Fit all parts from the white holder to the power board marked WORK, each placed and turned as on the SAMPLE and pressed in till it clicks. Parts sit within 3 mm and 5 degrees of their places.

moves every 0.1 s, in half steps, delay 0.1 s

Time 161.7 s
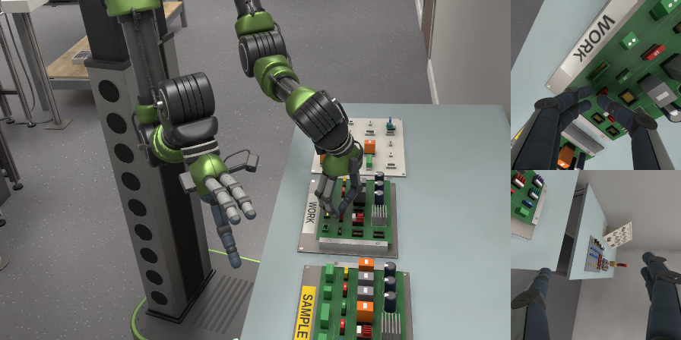C533 R486632408537541416516409462126t500425646i512574647m488574647e443646511 L534683489491599489588513547007t500510643i512486647m488487647e498623570

L495504503t500515505
L490496498t500515505
L490486498t500515505
L491474502t500513504
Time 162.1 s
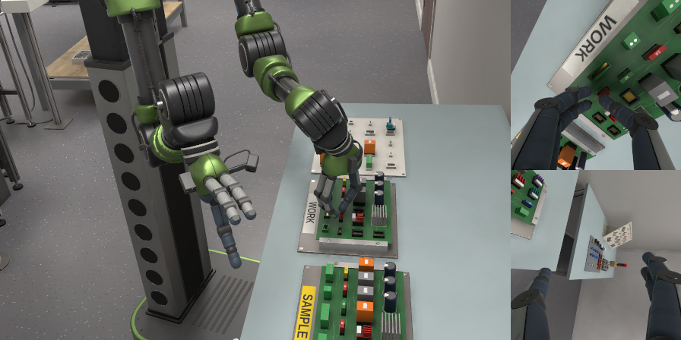C533 R486632408537541416516409462126t500425646i512574647m488574647e443646511 L533682489491599489588513547012t500515645i512486647m488487647e498623569

L500446512500502500500t500508502
L507418526500508498500t500499498i500497500m500496500
L524420557500518498500t500493497
L538444590502528498500t500493497i500497500
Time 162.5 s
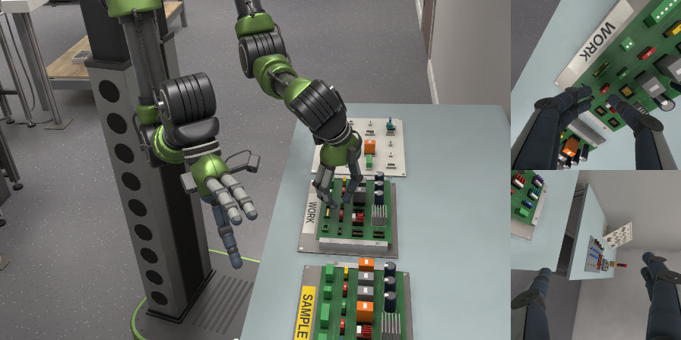C533 R487632408537541416516409462126t500425646i512574647m488574647e443646511 L533675490491599490588512545024t500526649i512485647m488486647e497624570

L552480615504536499500
L558504627505540497500t500498499
L559520629505542497500
L557524629505542497500
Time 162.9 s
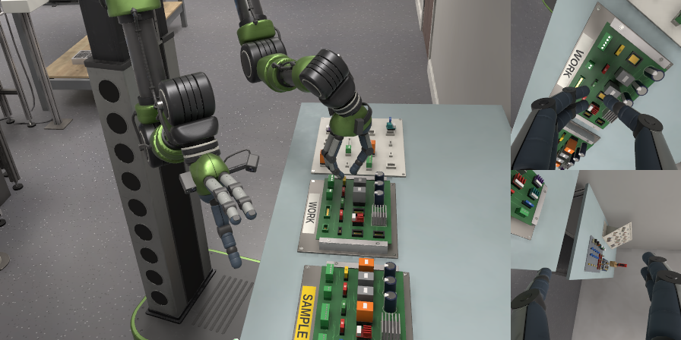C533 R487632408537541416516409462126t500425646i512574647m488574647e443646511 L541668507491599493595511528020t500519646i512483647m488483647e498633583

L557526629505542497500
L556526628503542496500
L556532628503540496500
L553540622503538496500
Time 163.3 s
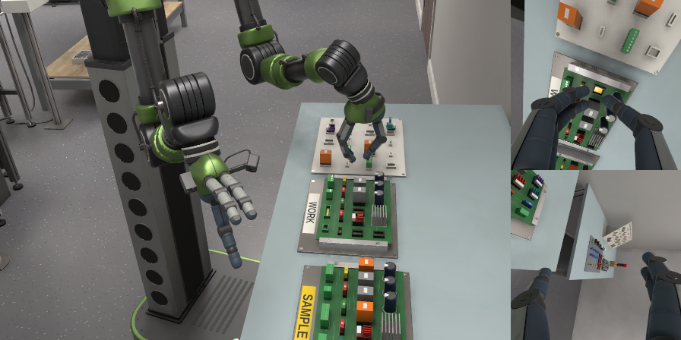C533 R487632408537541416516409462126t500425646i512574647m488574647e443646511 L552673529491600498600509503020t500519645i512482647m488483647e497641600

L543552597503530496500
L530560569503522496500
L515550537
L505532515
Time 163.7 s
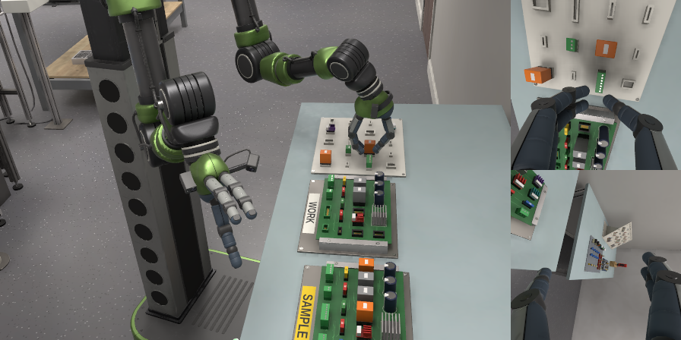C533 R487632408537541416516409462126t500425646i512574647m488574647e443646511 L560682547493600501598507483020t500519645i512482647m488483647e492646614

L501514504
hold
hold
hold
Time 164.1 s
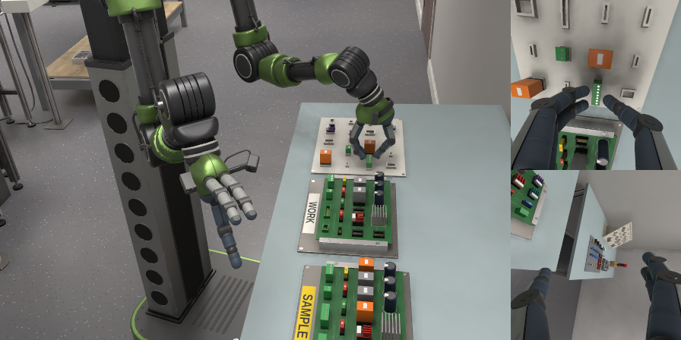C533 R487632408537541416516409462126t500425646i512574647m488574647e443646511 L561685548493600501598507482020t500519645i512482647m488483647e492646615

L497510504
L498520502
L500524502
L500520502
L499516504
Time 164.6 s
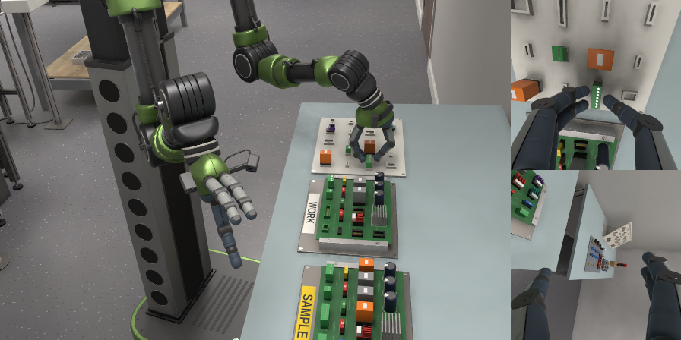C533 R487632408537541416516409462126t500425646i512574647m488574647e443646511 L561689548493600501598507482020t500519645i512482647m488483647e492646615

hold
hold
hold
L500500502t500496500i500504500m500505500
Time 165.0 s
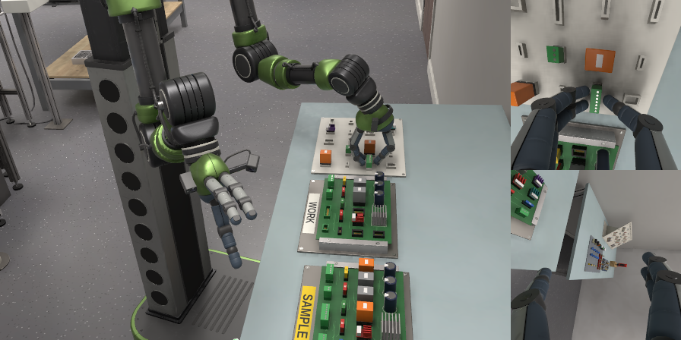C533 R487632408537541416516409462126t500425646i512574647m488574647e443646511 L561690548493600501598507482020t500519645i512482647m488483647e491646615

Lt500495500i500505500
Lt500495500i500505500m500505500
Lt500495500i500505500m500506500
Lt500499499i500502499m500502499
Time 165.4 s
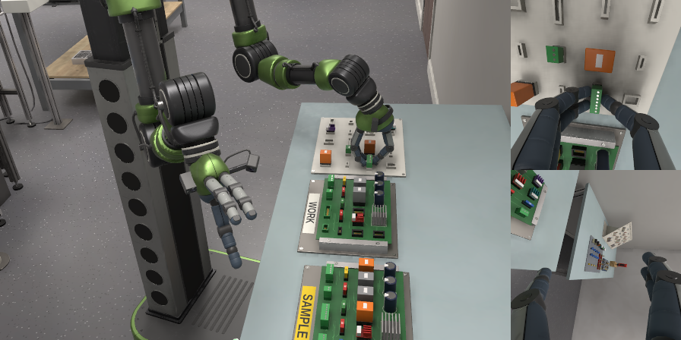C533 R487632408537541416516409462126t500425646i512574647m488574647e443646511 L561690548493600501598507482012t500515646i512486647m488486647e492646615

Lt500496498i500504498m500504498
Lt500492496i500506497m500506496
Lt500491496m500507497
Lt500492497i500506498
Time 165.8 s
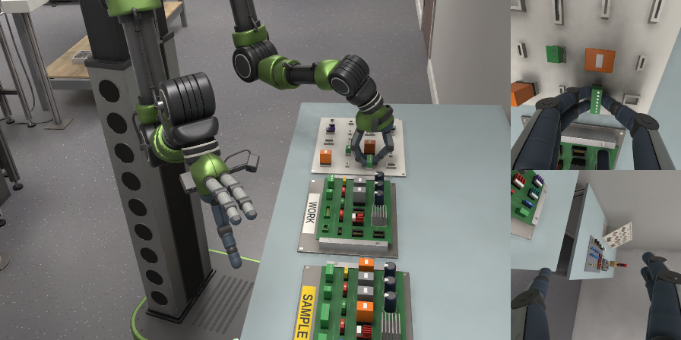C533 R487632408537541416516409462126t500425646i512574647m488574647e443646511 L561690548493600501598507482010t500514645i512487646m488487646e492646615

L498492502
L498486502
L500474502
L498466500
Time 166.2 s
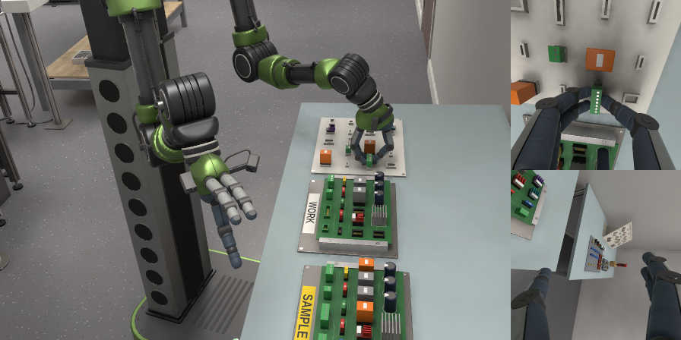C533 R487632408537541416516409462126t500425646i512574647m488574647e443646511 L561689548493600501598507482010t500514645i512487646m488487646e492646615

L487454483
L473450460
L457452433
L447460413
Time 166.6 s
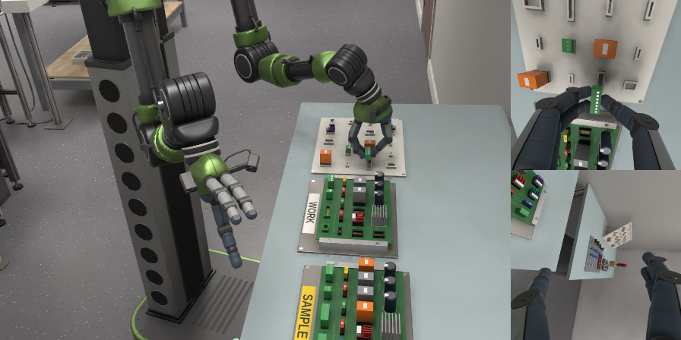C533 R487632408537541416516409462126t500425646i512574647m488574647e443646511 L558682544494600501598507482010t500514645i512487646m488487646e492645613

L439468401
L435474399
L433476398500500502500
L434476396
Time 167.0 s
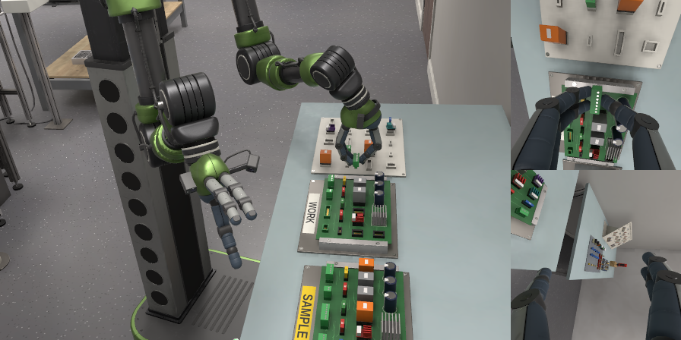C533 R487632408537541416516409462126t500425646i512574647m488574647e443646511 L548676527494600501598507482010t500514645i512487646m488487646e494643604

L436474397
L436478397
L437492399
L440512406
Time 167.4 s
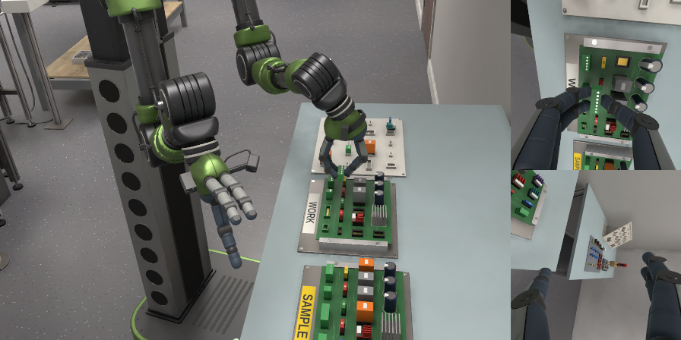C533 R487632408537541416516409462126t500425646i512574647m488574647e443646511 L535673506493600502598507482010t500514645i512487646m488487646e494637588

L454536430
L471552458
L485548483
L495530495
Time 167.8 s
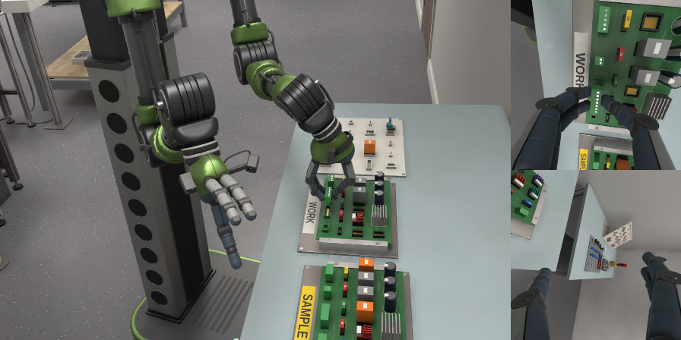C533 R487632408537541416516409462126t500425646i512574647m488574647e443646511 L529680497493600502598508482010t500514645i512487646m488487646e493633582

L498514502
hold
hold
L500498502
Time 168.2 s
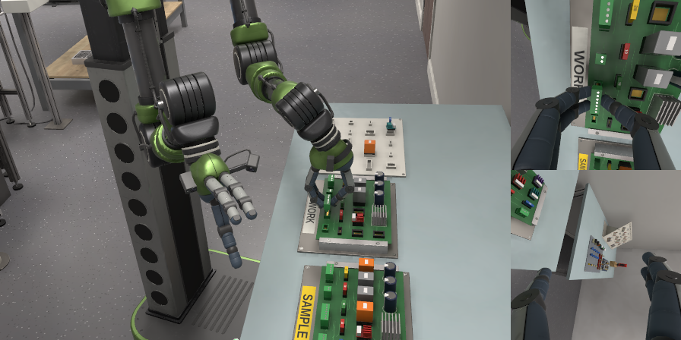C533 R487632408537541416516409462126t500425646i512574647m488574647e443646511 L529682496493600501598507482010t500514645i512487646m488487646e492634582

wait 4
L500496502
hold
hold
hold
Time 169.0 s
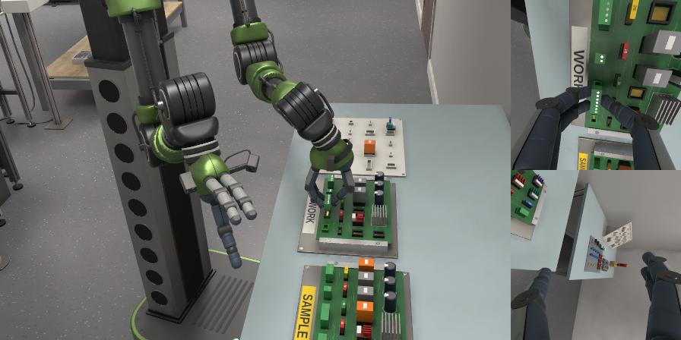C533 R487632408537541416516409462126t500425646i512574647m488574647e443646511 L529682496493600501598507482010t500514645i512487646m488487646e492633582

L499504504t500491496i500509496m500508497
L499510504502502500500t500484493i500514494m500513495
L499514504t500481491i500516493m500516493
L498512502
L498512502
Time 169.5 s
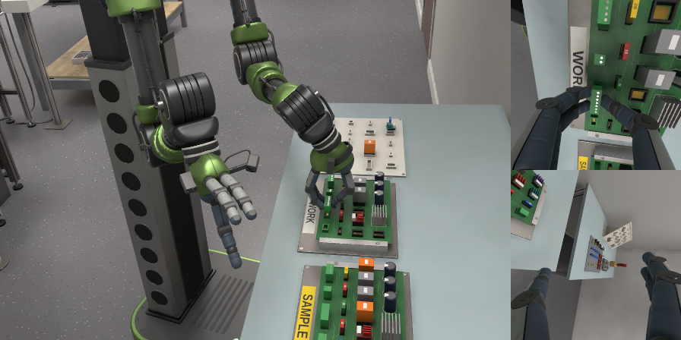C533 R487632408537541416516409462126t500425646i512574647m488574647e443646511 L529684496492600502598508481008t500513644i512488646m488488646e493633582

L498510502i500516493
L499514504
L499516506
L499522506
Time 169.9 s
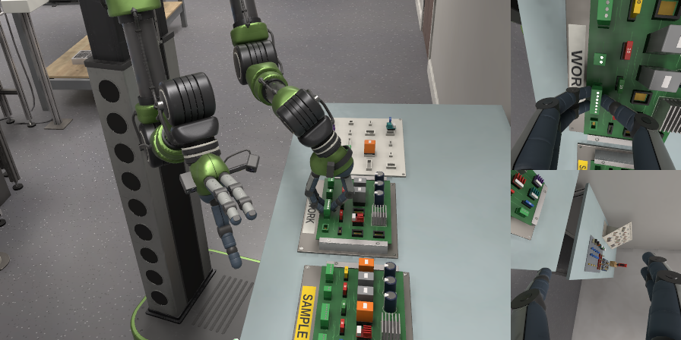C533 R487632408537541416516409462126t500425646i512574647m488574647e443646511 L529686496493600502598508481008t500513644i512488646m488488646e492633582

L497526508
L497526508
hold
hold
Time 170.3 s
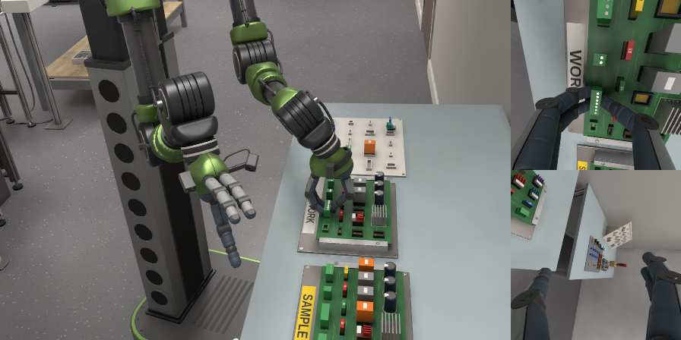C533 R486632408537541416516409462126t500425646i512574647m488574647e443646511 L529687496493600501598507481008t500512644i512488645m488488645e492633582

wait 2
L499508506
L499494504
L500492502
L500492502
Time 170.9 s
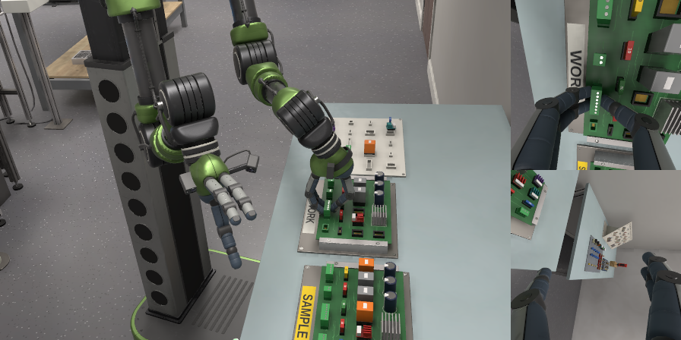C533 R487632408537541416516409462126t500425646i512574647m488574647e443646511 L529686496492600502598508481008t500513644i512487646m488487646e493634582

hold
hold
hold
hold
L500498502
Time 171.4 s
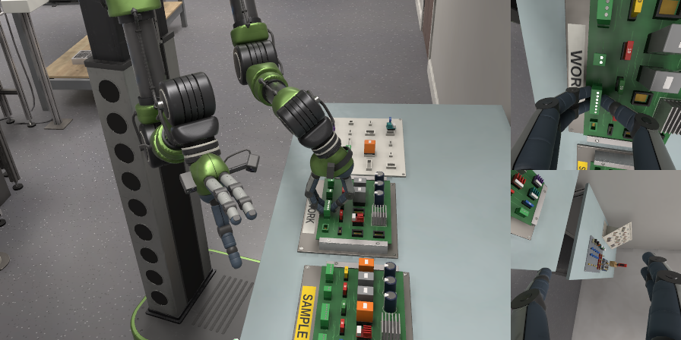C533 R487632408537541416516409462126t500425646i512574647m488574647e443646511 L529686496492600502598508481008t500513644i512487646m488487646e492633582

L500502502t500486494i500512496m500512496
Lt500495499i500504499m500504499
Lt500501500i500499500m500499500
hold
L500500502
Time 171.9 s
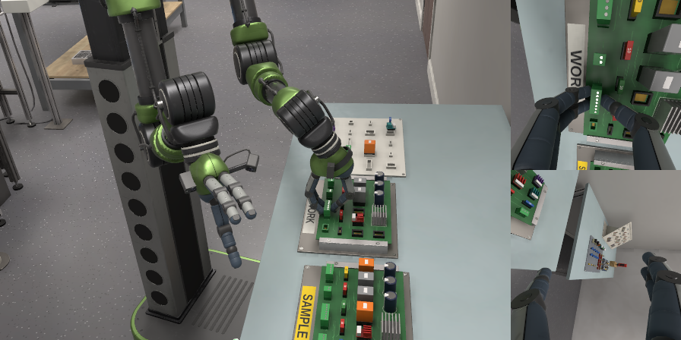C533 R487632408537541416516409462126t500425646i512574647m488574647e443646511 L529686496493600502598508481011t500514645i512486646m488486646e493633582

L498492502
L497482504
L497470504
L501456506i500502499m500502499
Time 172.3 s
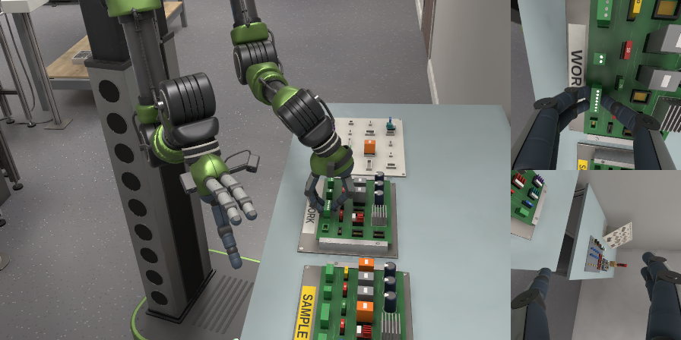C533 R487632408537541416516409462126t500425646i512574647m488574647e443646511 L529685496492600502598508481013t500515644i512485646m488485646e492633582

L507436516500498500500
L516424534498494502500t500499501i500502500m500502500
L533436565497488504500t500498500i500502500m500502500
L547460596495482505500t500500501i500500501m500501501
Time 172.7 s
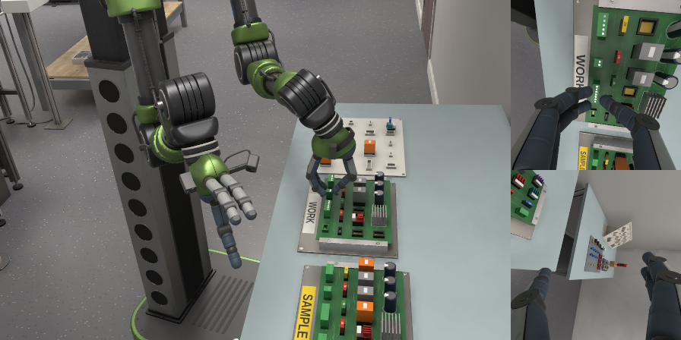C533 R487632408537541416516409462126t500425646i512574647m488574647e443646511 L532673501492600501598508484009t500513645i512488646m488487646e493635584

L559486619495480505500t500496498i500503499m500503499
L563502623493478505500t500501501i500499501m500499501
L564510626493478505500t500501501i500500501m500499501
L563514623495476505500i500499501m500499501
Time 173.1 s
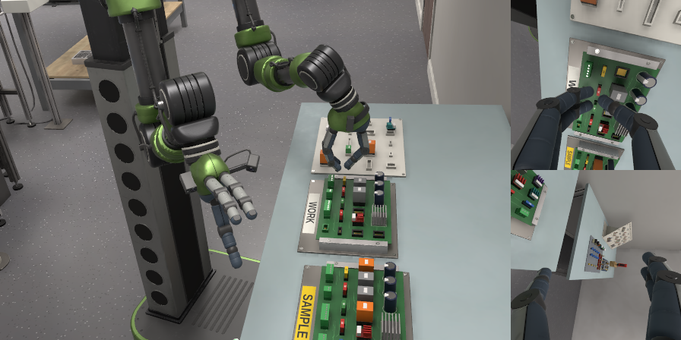C533 R487632408537541416516409462126t500425646i512574647m488574647e443646511 L542672521489599495599511497009t500513645i512488647m488488647e495641598

L563514623495478505500
L563514623495478505500
L564514626493478505500
L564514626493476505500
